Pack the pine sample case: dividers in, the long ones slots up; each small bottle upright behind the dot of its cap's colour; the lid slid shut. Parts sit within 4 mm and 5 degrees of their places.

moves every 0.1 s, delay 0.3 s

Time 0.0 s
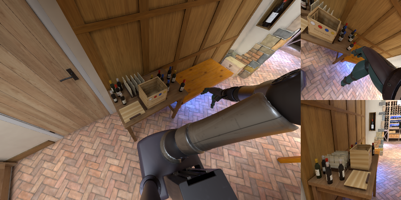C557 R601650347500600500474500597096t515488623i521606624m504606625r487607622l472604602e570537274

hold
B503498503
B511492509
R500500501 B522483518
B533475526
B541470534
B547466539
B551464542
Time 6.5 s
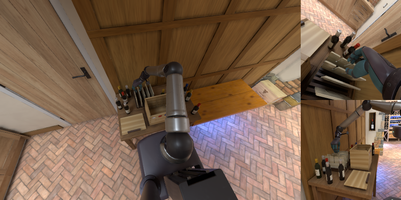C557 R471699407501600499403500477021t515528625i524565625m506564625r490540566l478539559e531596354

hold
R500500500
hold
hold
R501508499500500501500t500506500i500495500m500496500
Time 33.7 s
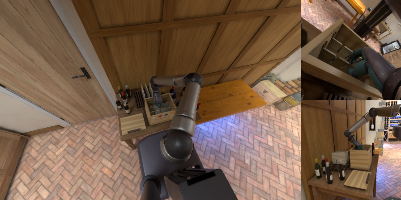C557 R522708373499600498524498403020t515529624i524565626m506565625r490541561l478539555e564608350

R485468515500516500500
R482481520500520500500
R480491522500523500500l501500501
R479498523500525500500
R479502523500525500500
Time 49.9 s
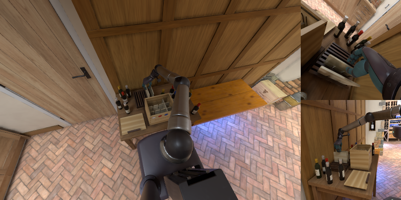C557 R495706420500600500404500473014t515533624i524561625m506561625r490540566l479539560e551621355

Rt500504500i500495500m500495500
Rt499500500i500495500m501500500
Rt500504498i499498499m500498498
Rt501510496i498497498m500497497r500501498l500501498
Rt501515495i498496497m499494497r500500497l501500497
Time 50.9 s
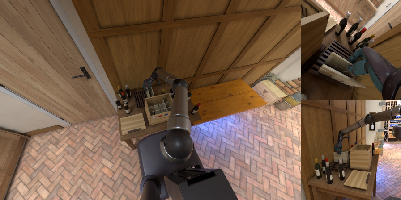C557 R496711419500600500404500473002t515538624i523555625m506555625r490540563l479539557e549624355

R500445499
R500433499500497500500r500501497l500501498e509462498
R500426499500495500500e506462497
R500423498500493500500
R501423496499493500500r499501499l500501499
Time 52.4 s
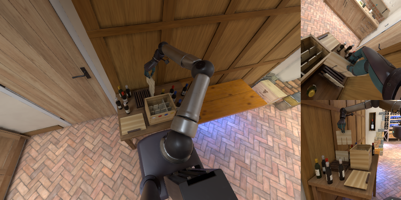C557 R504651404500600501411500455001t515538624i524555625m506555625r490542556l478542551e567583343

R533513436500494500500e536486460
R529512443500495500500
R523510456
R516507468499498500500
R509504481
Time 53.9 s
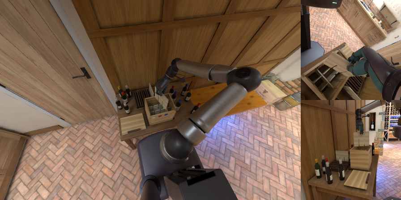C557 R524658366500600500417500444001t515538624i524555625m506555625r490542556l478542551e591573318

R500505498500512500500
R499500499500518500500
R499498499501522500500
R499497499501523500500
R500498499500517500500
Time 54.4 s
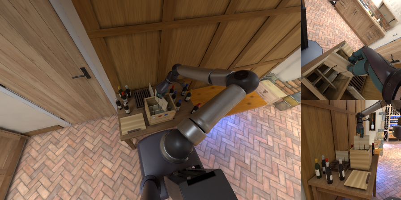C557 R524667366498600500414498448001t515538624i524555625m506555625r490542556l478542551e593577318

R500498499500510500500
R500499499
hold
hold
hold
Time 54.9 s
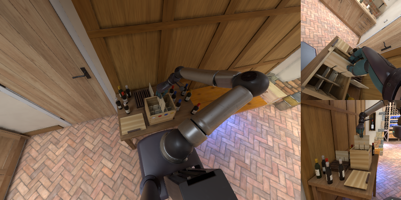C557 R524666366498600501404499472001t515538624i524555625m506555625r490542556l478542551e595573313

R499500499500500501500
R499502499500499502500
R499503499
R500505498
R500508498
R499511498
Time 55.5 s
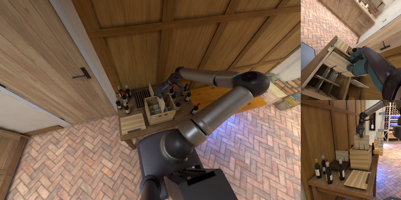C557 R524667366497600501404498472001t515538624i524555625m506555625r490542556l478542551e595573313

R499510498
hold
hold
hold
hold
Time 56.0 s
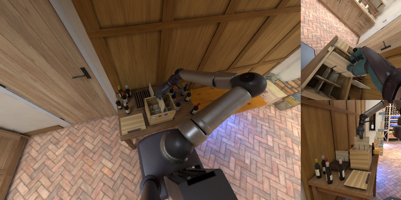C557 R524670366497600501404497472001t515538624i524555625m506555625r490542556l478542551e596576314

R500510499
R500522499
R500537499
R500548499
R500554499501501499500
R500556499
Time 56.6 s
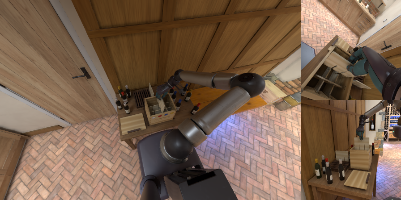C557 R524673366497600501404497472001t515538624i524555625m506554625r490542556l478542551e596578315

R501557499
R500556499501501499500e500539517
R500552499
R500545499
R500534499
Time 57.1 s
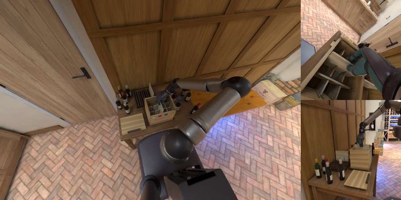C557 R524694366497600501404498473001t515538624i524555625m506555625r490542556l478542551e596590322

R500525499
R500515499
R500507499
hold
hold
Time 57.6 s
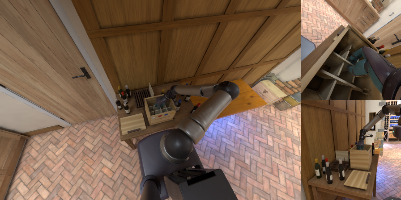C557 R524711366498600502404498473001t515538624i524555625m506555625r490542556l478542551e596602327

Rt500505499i499497499m500497499
R501500499t501500500i500499500m500499500
Rt500498500i500502500m500502500
Rt500496500i500504500m500504500
R501499499i500504500m500504500
hold
Ri500502500m500502500r500499502l500499501
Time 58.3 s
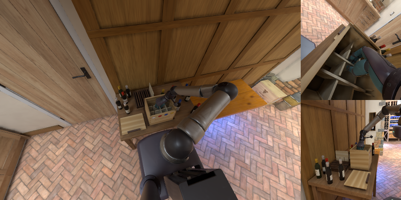C557 R524712366498600502404499473004t515537624i524556626m506556626r490542556l478542551e596603327

Rr500497503l500500503
Rr500499506l500499503
Rt500499500r500499504l501498506
R500491499t500495500i500504500m500505500r500500503
R501476500r500500502l500500503
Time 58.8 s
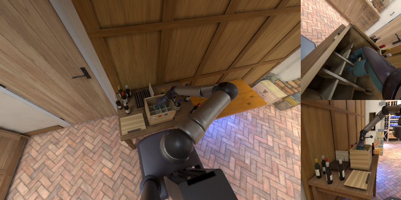C557 R525712366498600502404499473012t515534624i524560625m506560625r490540558l478541553e596603327

R502457500i500504500r500500502l500500502
R503442501r500500502
R499440510r500500502
R492450529499500499500r500500502
R483463547
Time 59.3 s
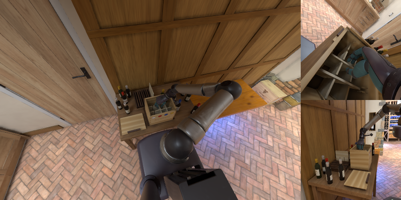C557 R525704366498600502404499473021t515529624i524564625m506565625r490540564l478540558e597599325

R477474561
R474485567
R473496569499499499500
R474508568e455537545
R474519567
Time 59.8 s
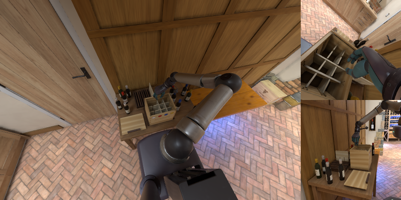C557 R521688381499600501404499473021t515529624i524565625m506565625r490540566l478540559e591590328

R475527565
R476532564500500499500
R480535556
R484535543
R490529528
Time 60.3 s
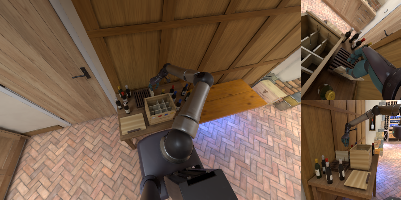C557 R511692408499600500404499472021t515529624i524565625m506565625r490540566l478540559e573603345

R495518514
hold
hold
R500500500
hold
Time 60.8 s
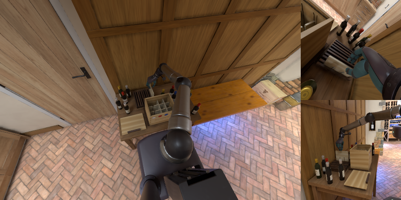C557 R506704422500600499404500473021t515529624i524565625m506565625r490540566l478540559e553621354

hold
hold
R501508498t500505500i500495500m501495500
R501517497
R501521497t500505500i500495500m500495500
R501519498t500504500i500495500m500494500
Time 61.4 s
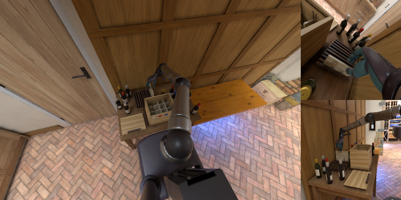C557 R506704423500600500404500473021t515529624i524565625m506565625r490540566l478540559e552622354

R501512499t500504500i500495500m500494500
Rt500504500i500494500m500494500
Rt500504500i500494500m500494500
Rt500501500i500497500m500498500
Rt501506498i499498499m500498498
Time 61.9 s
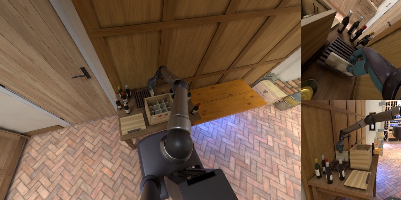C557 R506711423500600500404500473005t515536624i524556626m507556626r490540566l478540559e550626354

Rt501511496i499497498m499496497r500500497l500500498
Rt501514495i499496498m499495497l501500497
Rt501512496i499495498m499494497r500500497
R500498498t501512496i498494498m500493497r500500497l501501498
R500489498r500500497l500500498
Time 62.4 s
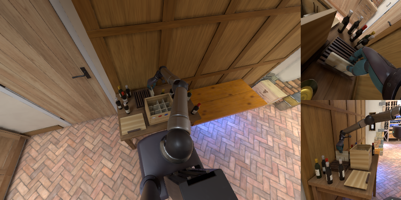C557 R506711423500600500404500473002t515537624i524554626m506554626r490540564l478540558e550627354

R500478499r500500497l500500498
R500460499
R500445498500499500500r500501497l500501498
R501433498500497500500
R501427498500495500500
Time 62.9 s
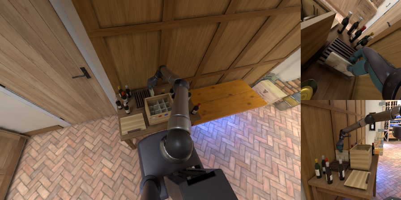C557 R506708423500600500404500472001t515538624i523554626m507554626r490540560l479540554e551625354

R500424497500494500500r500501499l500501498
R500423495500493500500e502462496
R500423489500493500500e506460493
R501426481500492500500r499501499e511458489
R503433468500492500500e521454483
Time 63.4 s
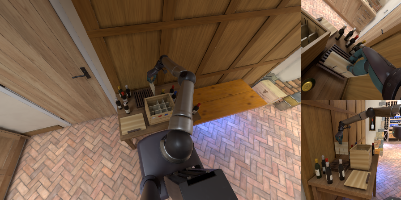C557 R506682422500600500405500468001t515538624i523554626m507554626r490541557l478541552e555609353

R504442455500492500500
R505457442499493500500
R506472432499493500500
R506489426499493500500
R506501423499492500500
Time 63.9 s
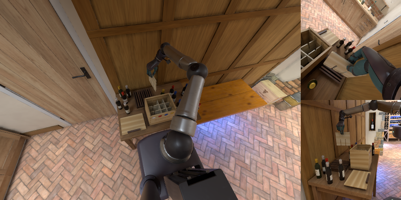C557 R507655412500600501409501458001t515538624i523554626m507554626r490542556l478542551e562591348

R506509423500492500500e535477463
R506512424500492501500
R506513429500494501500
R505512436499495501500
R504509450
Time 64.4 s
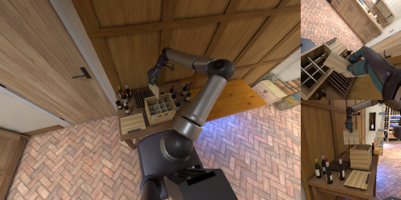C557 R509652385501600501414501449001t515538624i523554626m507554626r490542556l478542551e576575333

R502507464
R501504479
hold
hold
hold
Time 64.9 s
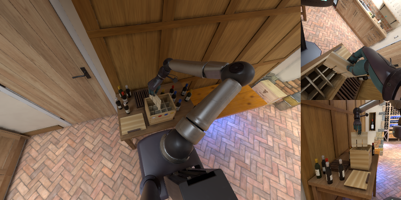C557 R510656364500600500417500444001t515538624i523554626m507554626r490542556l478542551e585570322

hold
hold
R501507499499500501500
R501515500497500503500
R501524500
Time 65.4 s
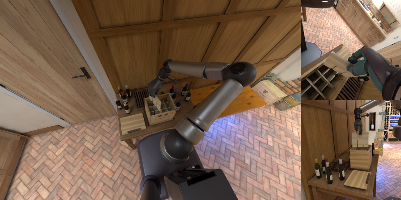C557 R510657362500600500417500444001t515538624i523554626m507554626r490542556l478542551e585570321

R500528500
R500523499500502501500
R500514499500506500500
R500505499500512500500
R500499499500518500500
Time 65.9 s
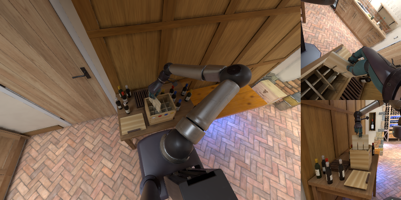C557 R510664362497600497417496444001t515538624i523554626m507554626r490542556l478542551e586574324

R500498499500521500500
R500497498501522500500
R500498499501516500500
hold
R500499499
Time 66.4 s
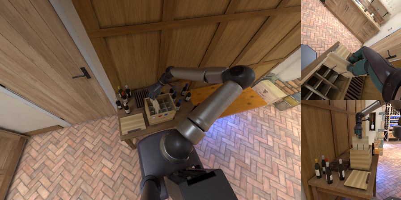C557 R510666362497600498408496461001t515538624i523554626m507554626r490542556l478542551e588574322

hold
hold
R500502499500500501500
R499505499
R499510499
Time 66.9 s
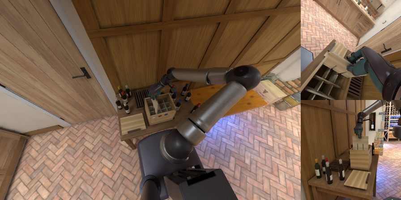C557 R511666363496600499404496472001t515538624i523554626m507554626r490542556l478542551e589571318

R499513499
hold
R500506499
hold
hold
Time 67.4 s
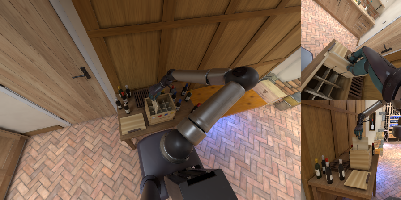C557 R510669363496600499404495472001t515538624i523554626m507554626r490542556l478542551e590573319

hold
hold
R500510499
R500522499
R500537499
R500547500501501500500
